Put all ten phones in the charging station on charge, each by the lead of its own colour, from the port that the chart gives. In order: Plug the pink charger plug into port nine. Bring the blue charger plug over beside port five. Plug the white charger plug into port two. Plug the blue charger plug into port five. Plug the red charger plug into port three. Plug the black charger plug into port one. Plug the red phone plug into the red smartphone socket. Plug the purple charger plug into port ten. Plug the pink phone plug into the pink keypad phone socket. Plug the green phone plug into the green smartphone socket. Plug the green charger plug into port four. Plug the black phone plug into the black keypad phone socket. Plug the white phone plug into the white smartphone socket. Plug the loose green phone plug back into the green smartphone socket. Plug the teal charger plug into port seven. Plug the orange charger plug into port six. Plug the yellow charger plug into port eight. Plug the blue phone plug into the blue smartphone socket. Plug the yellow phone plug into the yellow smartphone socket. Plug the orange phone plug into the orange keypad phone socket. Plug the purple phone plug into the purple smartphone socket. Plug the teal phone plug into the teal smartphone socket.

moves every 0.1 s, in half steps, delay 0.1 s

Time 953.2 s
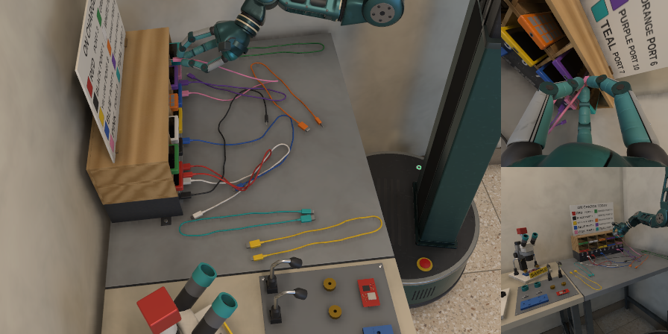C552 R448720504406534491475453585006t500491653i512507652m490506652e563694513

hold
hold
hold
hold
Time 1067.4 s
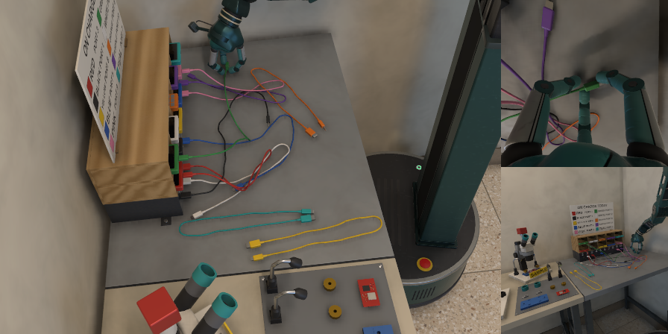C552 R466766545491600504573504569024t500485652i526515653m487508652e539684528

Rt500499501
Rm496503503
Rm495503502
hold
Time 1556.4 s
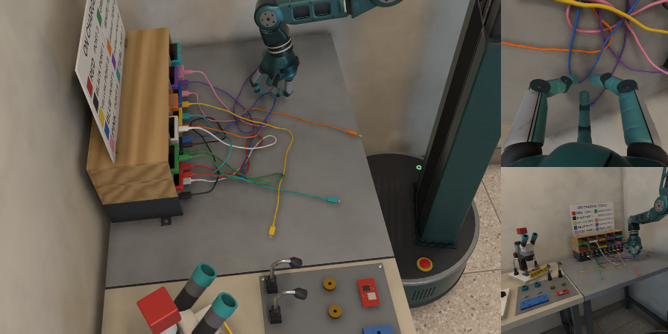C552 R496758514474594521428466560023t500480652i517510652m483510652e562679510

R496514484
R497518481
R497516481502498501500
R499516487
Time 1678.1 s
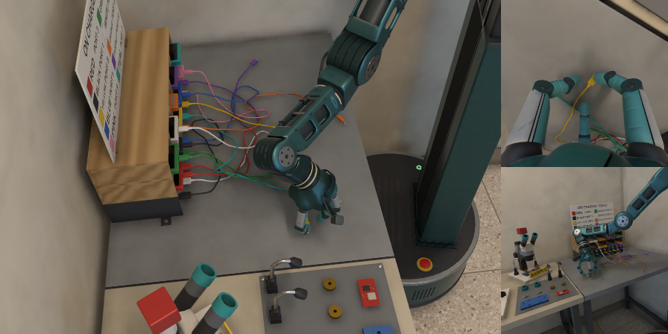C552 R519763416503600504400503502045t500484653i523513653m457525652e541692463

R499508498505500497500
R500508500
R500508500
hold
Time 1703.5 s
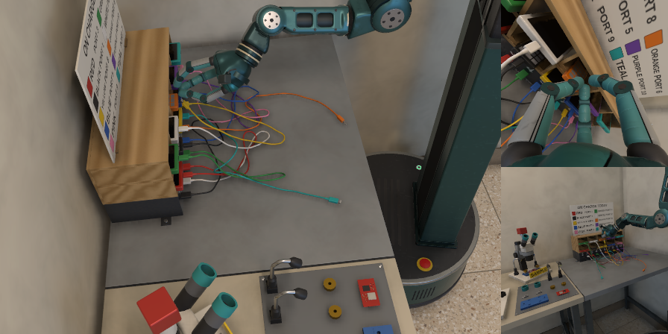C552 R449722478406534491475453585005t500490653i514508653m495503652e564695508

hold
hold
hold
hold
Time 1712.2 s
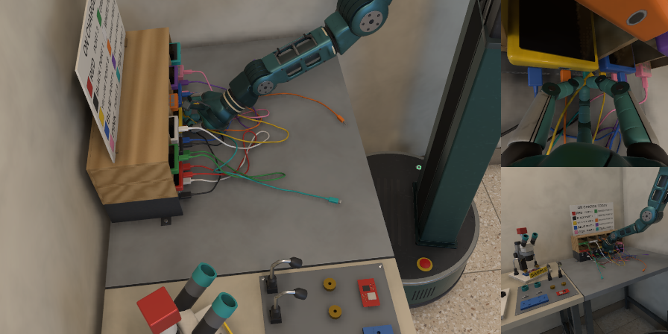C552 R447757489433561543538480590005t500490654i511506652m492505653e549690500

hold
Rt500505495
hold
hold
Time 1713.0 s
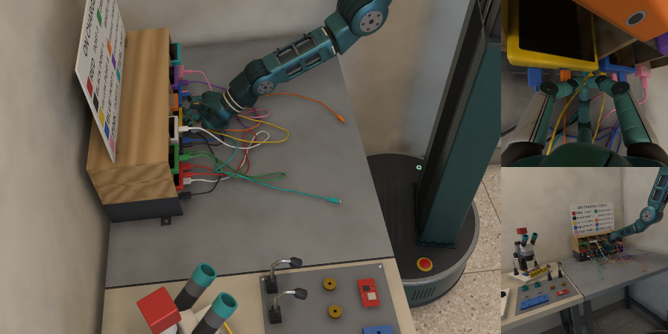C552 R447757489433561543539480590004t500490653i511506652m493504652e549690500

R505500495
hold
hold
R500500500
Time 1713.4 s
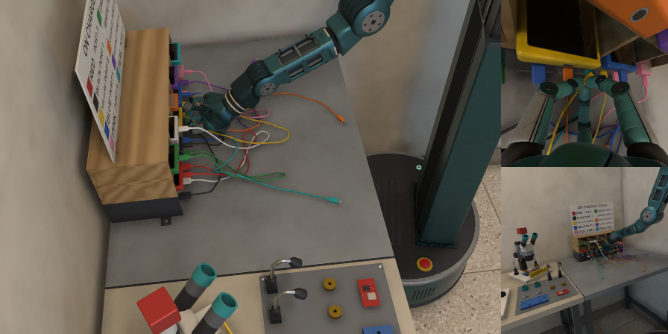C552 R448757488433561543539480590004t500490653i511506652m493504652e550690500

hold
Rt500495500m496502500
Rt500495499
hold
Rt500494500m496502500
Rt500494502m498501500
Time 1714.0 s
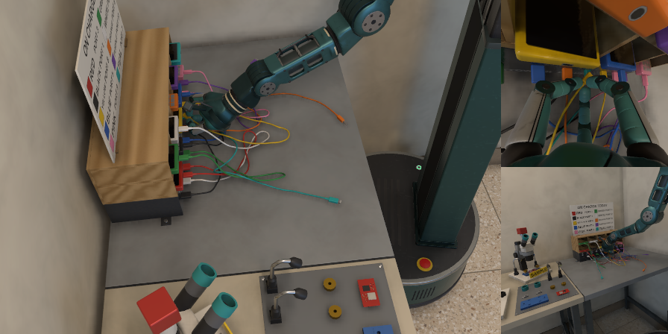C552 R448757489433561543539480590009t500487650i511506652m489507652e550690500

Rt500493503
Rt500496503
Rt500499503
Rt500502502
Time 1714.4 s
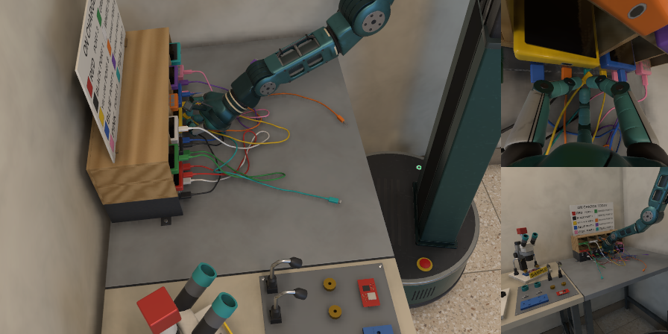C552 R448757489433561543539480590010t500486651i511506652m488507652e550691500

Rt500501502
hold
Rt500496501
R500500500t500493500
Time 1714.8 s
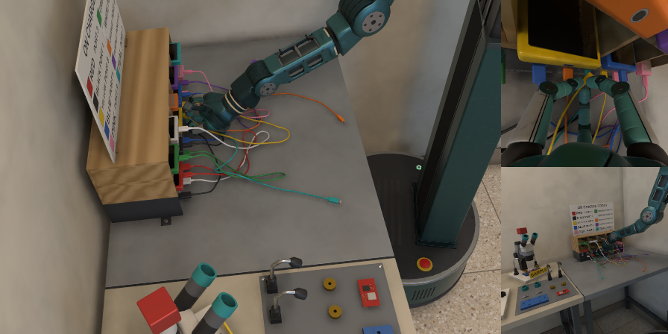C552 R448757488433561542538480590008t500489653i511506652m488507652e550690500

Rt500495499
Rt500495499
Rt500495501
Rt500495502
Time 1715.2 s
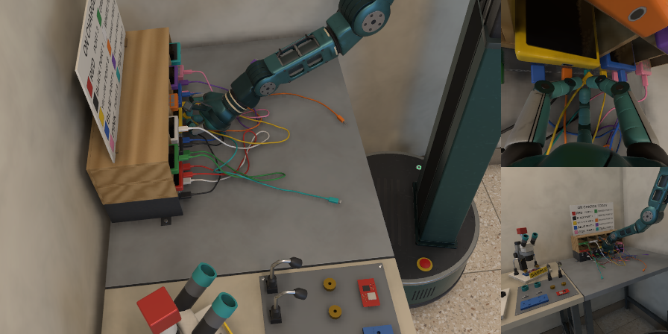C552 R448757489433561543539480590010t500487650i511506652m488507652e550690500

Rt500496503
Rt500499503
R496500501t500502502
R493500502t500502502
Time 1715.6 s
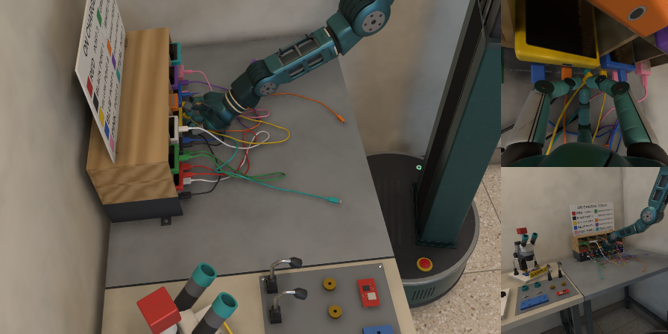C552 R448757489433561543539480590010t500487652i511506652m488507652e550690500

Rt500500501
R498500501t500499500
Rt500497499
Rt500495499
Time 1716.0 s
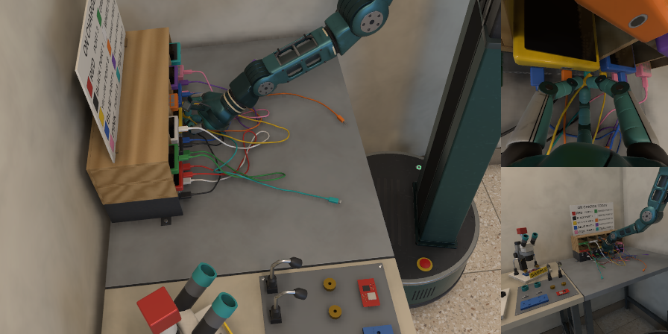C552 R447757489433561543538480590009t500488653i511506652m488507652e549690500

Rt500497499
Rt500497500
Rt500499501
Rt500500502
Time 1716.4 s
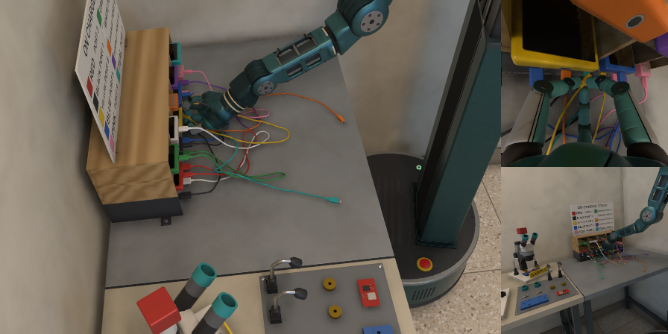C552 R447757489433561543539480590011t500485652i511506652m488507652e549690500

Rt500501502
Rt500502501
Rt500502501
Rt500502500m504498500
Rt500504500
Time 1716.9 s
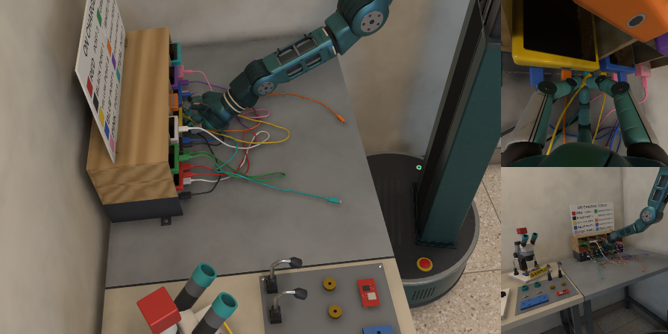C552 R447757489433561543538480590009t500488653i511506652m488507652e549690500

Rt500505499m504498500
Rm505497499
Rt500505498
Rt500506497m505497498
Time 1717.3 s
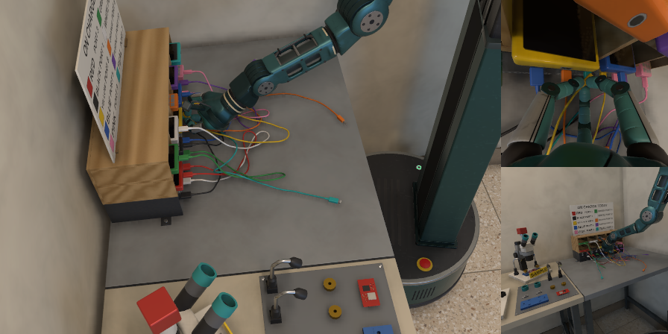C552 R447757489433561543538480590005t500490653i511506652m491505653e549690500

Rt500507496m506496497
Rt500508495m507496496
Rt500508495m508496496
hold
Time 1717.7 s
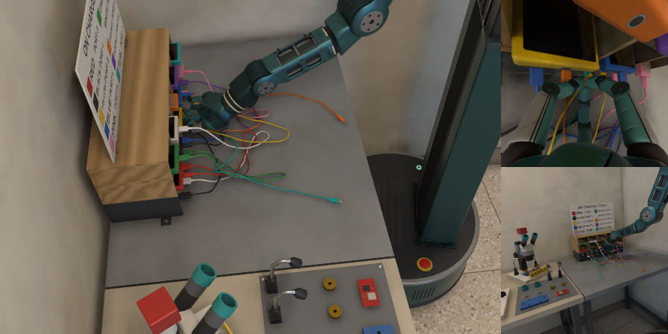C552 R447757489433561543538480590004t500491652i511506652m491505653e549690500

hold
R502496501
R504492501
R510488501501494502500
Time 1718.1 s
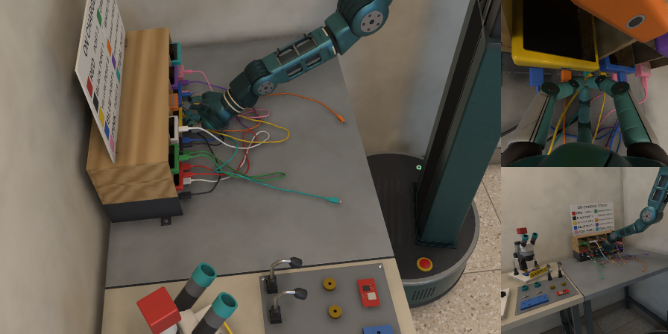C552 R447757489433561543538480590004t500491652i511506652m491505653e550691500

R516486500503488503500
R529484502505478504500
R531482500506470502500
R523488500504478501500
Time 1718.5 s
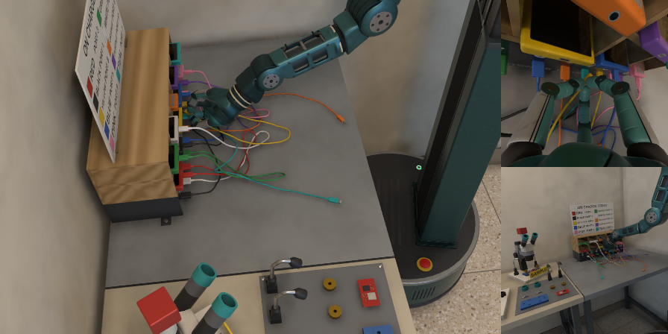C552 R452754489427558536528478593004t500491652i511506652m491505653e559694504

hold
hold
R496500499
hold
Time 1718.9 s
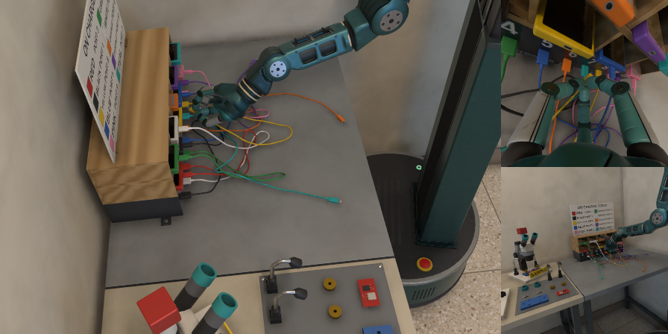C552 R453752489425558531522477595004t500491652i511506652m491505653e561694505

hold
hold
hold
hold
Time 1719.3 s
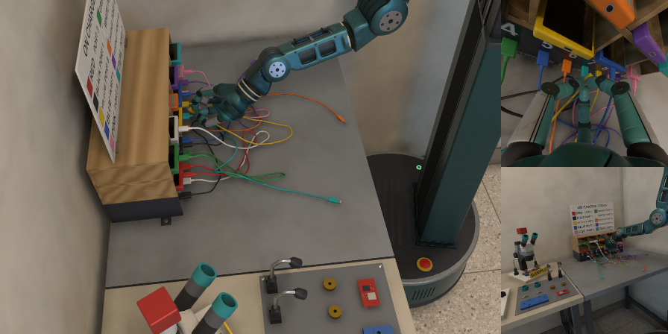C552 R453752489425558531522477595004t500491652i511506652m491505653e561694505

R500500500
hold
R502498501500498500500
R514480494505490505500
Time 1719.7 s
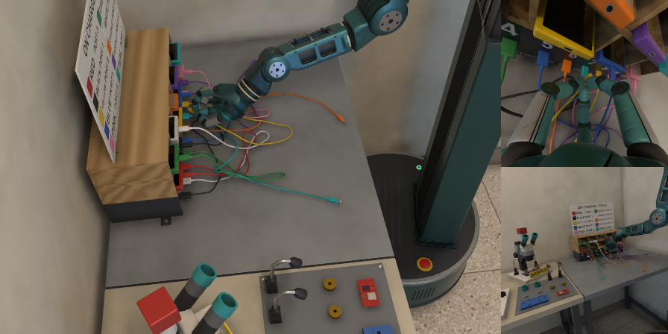C552 R453752489424558531521477595004t500491652i511506652m491505653e561694505

R528460489510478509500
R533444485513466512500
R530436481517460513500
R519432478520456516500
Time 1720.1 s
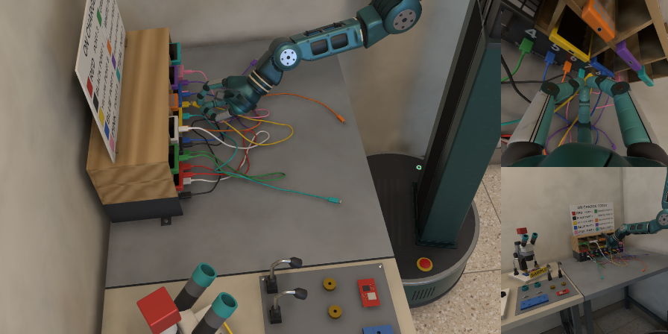C552 R459741485415549518503469595004t500491652i511506652m491505653e572696508

R507432477520454518500
R488438478517456519500
R471446479515462519500
R458464486511474512500
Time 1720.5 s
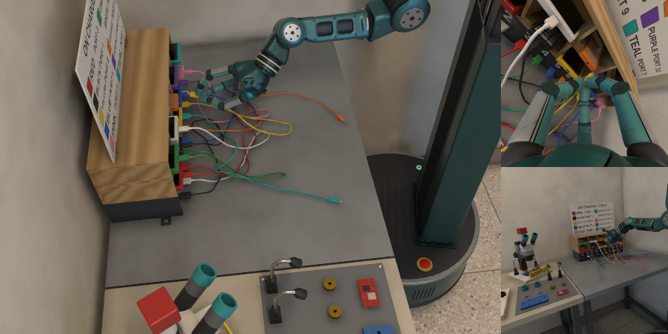C552 R456726479406535494477454586004t500491652i511506652m491505653e572696509

R457486492505486504500
R469496498
R488500499
hold
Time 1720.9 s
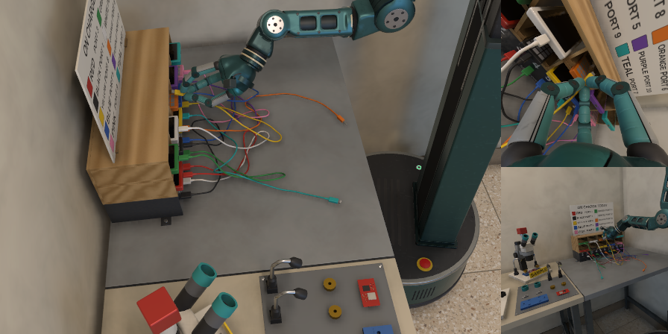C552 R451726478407534490474453585004t500491652i511506652m491505653e566695508

hold
hold
hold
hold
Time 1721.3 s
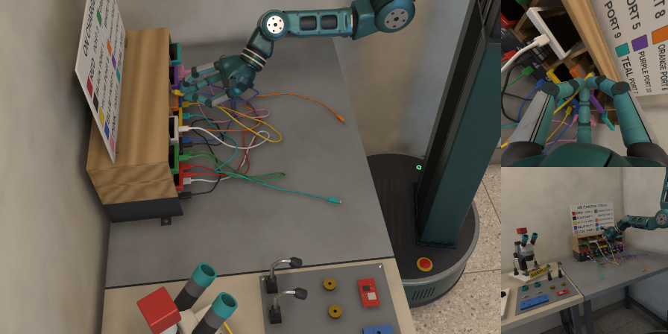C552 R451725478407534491474453585004t500491652i511506652m491505653e566695508

hold
hold
R492500500
R482498499501500502500
R484492500
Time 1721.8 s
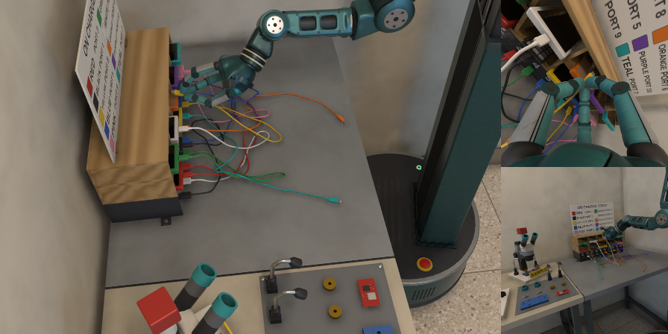C552 R450725478406534491474453585004t500491652i511506652m491505653e564695508

R496488499
R502486501
R504488499
R502490501
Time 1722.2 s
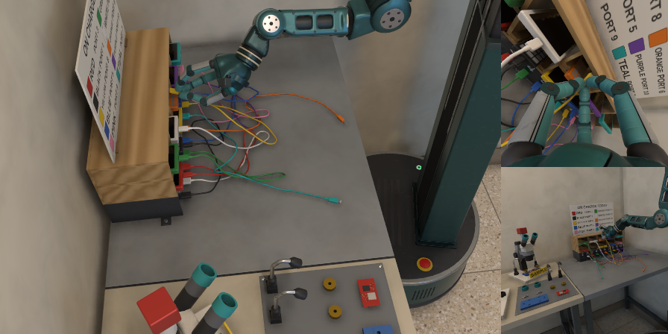C552 R449723478406534491475452584004t500491652i511506652m491505653e564695508

R502490501
R500490500
R500490500
hold
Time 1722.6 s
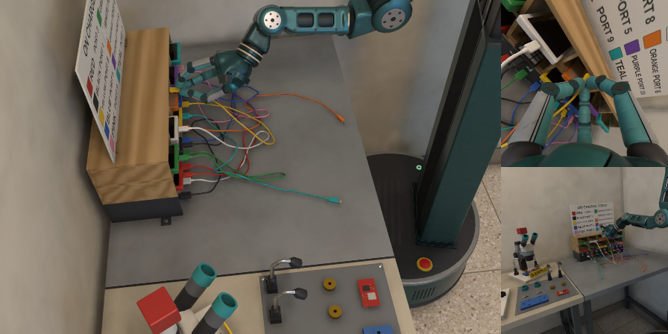C552 R449721478406534491475453584004t500492652i511506652m491505653e564695508

R500496500
hold
hold
hold
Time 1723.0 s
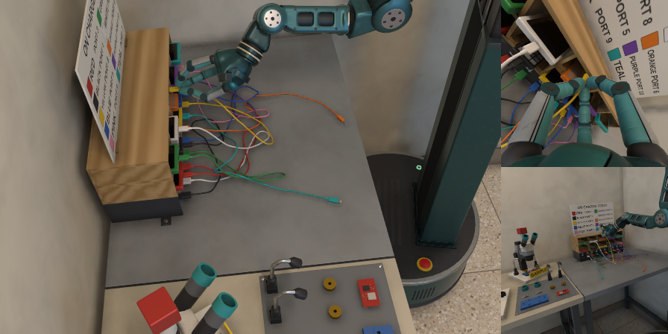C552 R449720478406534491475452584004t500492652i511506652m491505653e564695508

hold
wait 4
Rt500500501i497498500m506496497
Rt500499502m508496496
hold
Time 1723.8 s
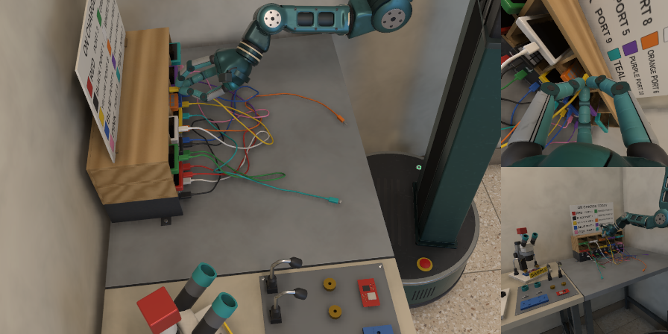C552 R449720478406534491475452584004t500491653i509505652m491505653e564695508

Rt500502500
Rt500505498m508495495
Rt500507496
hold
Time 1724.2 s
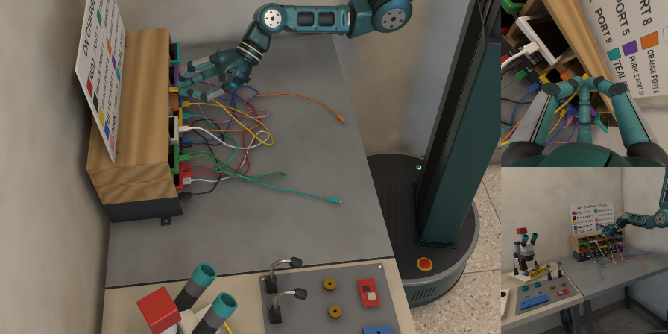C552 R449720478406534491475452584002t500490654i508505653m493504652e564695508

hold
Rt500503498m502499499
Rt500504497m503498499
Rt500506496
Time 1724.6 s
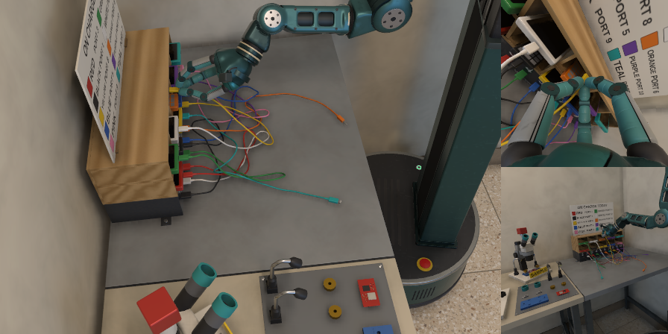C552 R449720478406533491475452584002t500490653i508505653m493504652e564695508

Rt500508496m505497498
Rt500508496m507496496
R502500501t500508497m508495495
R504504501
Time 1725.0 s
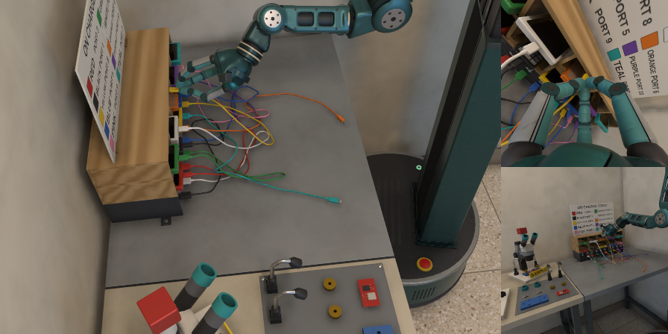C552 R449720478406533491475452584000t500494651i509505653m495503651e564695508

R506506502t500498502m499500500
hold
Rm501500500
hold
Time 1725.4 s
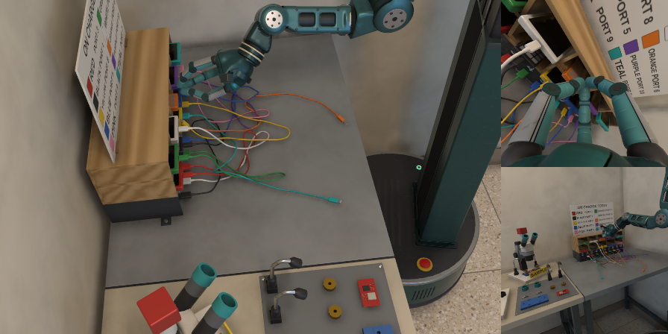C552 R450721478406533491475452584001t500492653i509505653m492504652e565695508

Rm502499499
R502502499
R522508502
R542518506
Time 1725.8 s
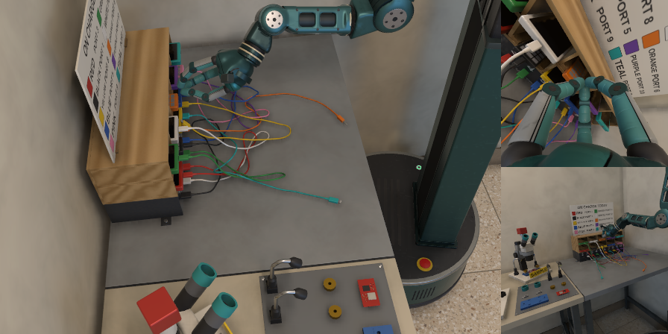C552 R452722479406534491475452584001t500492653i509505653m493504652e567695508

R544540506
R534562505
R518576503
R504580501
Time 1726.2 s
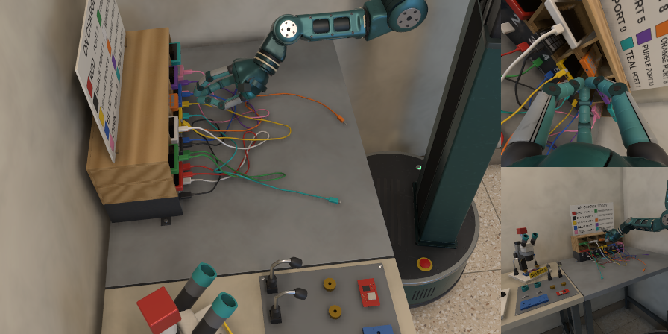C552 R459733480406533491475452584001t500492653i509505653m493504652e573696509

R494572500499500498500
R490560499501500496500
R492534500501500496500
hold
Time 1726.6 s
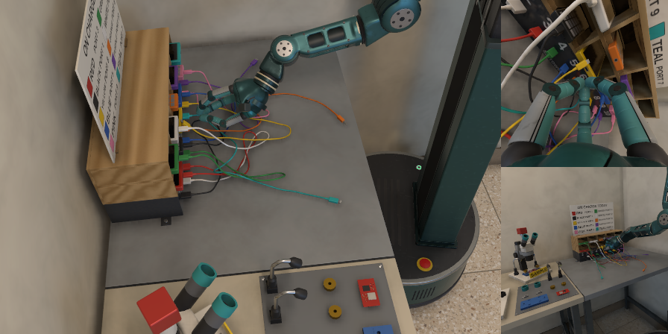C552 R457746480407535491474453584001t500492653i509505653m493504652e568695508

hold
hold
hold
hold
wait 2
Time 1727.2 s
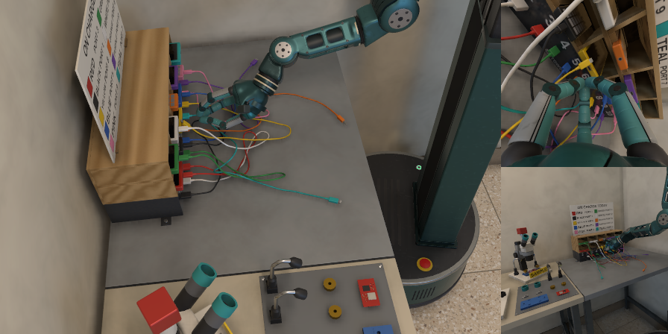C552 R457746480407535491474453584001t500492653i509505653m493504652e568695508

hold
R505476497498496514500t500496499i502501499m497502500
R506458493497490526500t500493499i504503499m495503500
R501464488496490528500i504502500
R490480483495492526500t500497500
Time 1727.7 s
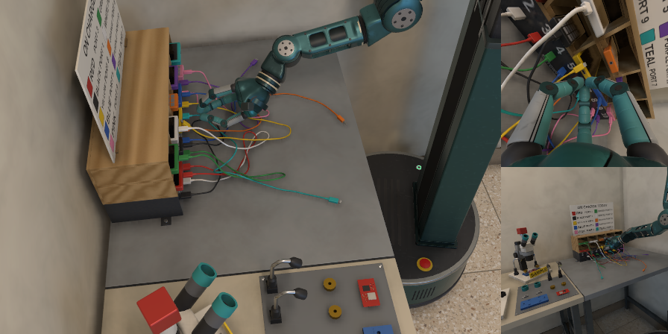C552 R458740478404524486476451584008t500487652i511506652m490506652e571696509

R483488479495492524500
R482492482496492522500
R489494488498494514500
hold
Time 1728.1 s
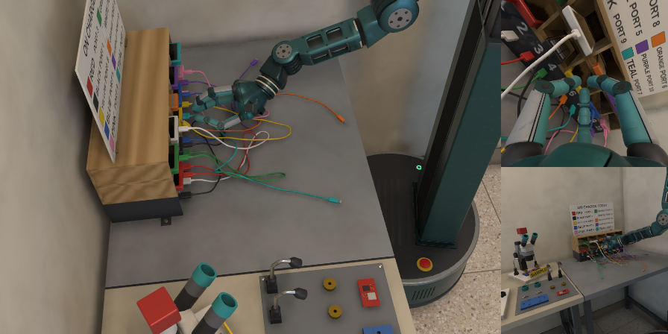C552 R455737474402508481479450584012t500485652i512507652m488507652e566695508

hold
hold
hold
R500512500e500510500
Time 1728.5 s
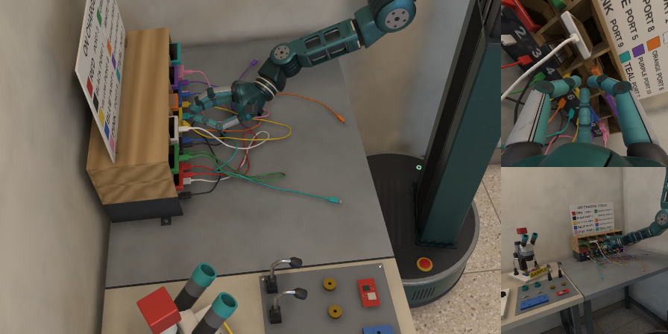C552 R455737474402507480479450584012t500485652i512507652m488507652e566695508

R500528500e500526500
R500540500e500540500
R500542500e500544500
R500534500e500538500
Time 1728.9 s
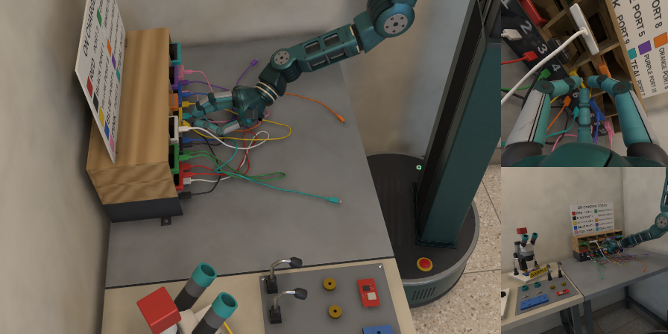C552 R455743474402507480479450584012t500485652i512507652m488507652e566702508

R500520500e500522500
hold
hold
Ri504502500
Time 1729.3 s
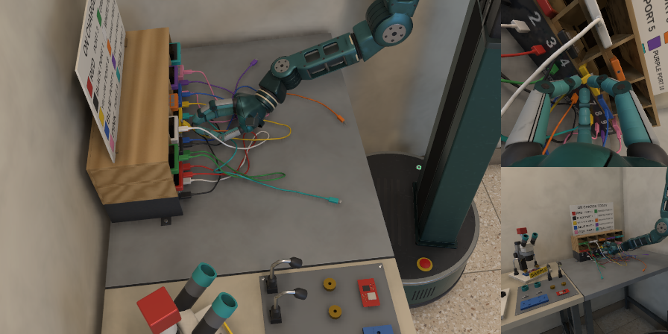C552 R455747474402507480479450584012t500485652i512507652m488507652e566705508

hold
hold
Ri504502499
Ri504502499
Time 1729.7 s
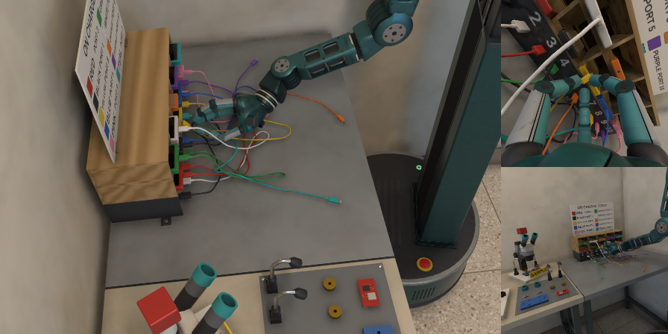C552 R455747474402507480479450584015t500485652i516509652m488507652e566705508

Ri504503500
Ri506503501
Ri505503501
hold
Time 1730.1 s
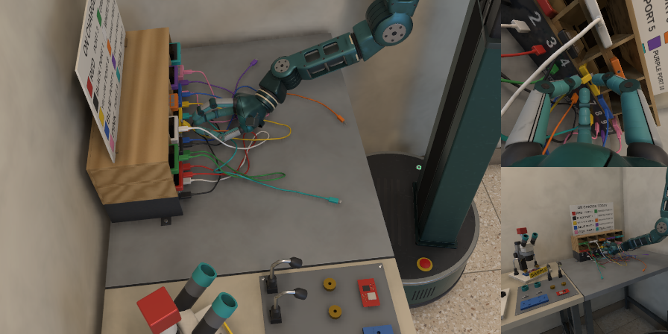C552 R455747474402507480479450584019t500485652i521512652m488507652e566705508

hold
hold
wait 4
R490506499
R480512498
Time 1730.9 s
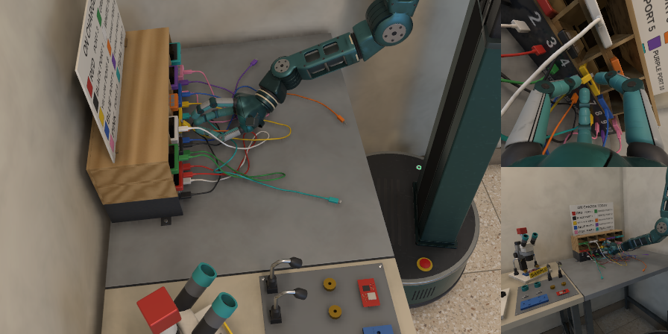C552 R455747474402507480479450584021t500485652i524514652m488507652e565705508

R477512500
R484512500
R490508499
R494506498
